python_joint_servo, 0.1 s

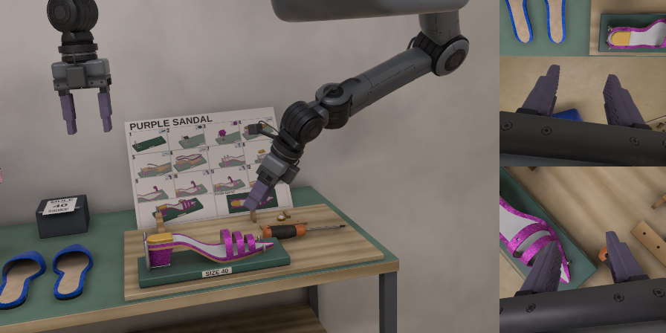R joints 15 48 -68 114 -5 -53 -117, 376 -132 123, 50 21 -84, 35 -94 -2, 56. L joints 104 30 -117 96 -69 9 -70, 509 175 335, 1 -1 -100, -71 -71 0, 56. Torso joints 664. Base. Camera -415 716 504, 67 -70 -25, -74 -67 -7
right.servo_j([0.260, 0.836, -1.192, 1.993, -0.093, -0.917, -2.040])
right.gripper.move(0.056)
left.servo_j([1.808, 0.525, -2.038, 1.682, -1.197, 0.163, -1.217])
left.gripper.move(0.056)
torso.move(0.664)
base.move(0.000, 0.000, 0.000)

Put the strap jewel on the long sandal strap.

right.servo_j([0.227, 0.804, -1.220, 1.931, 0.193, -1.074, -1.982])
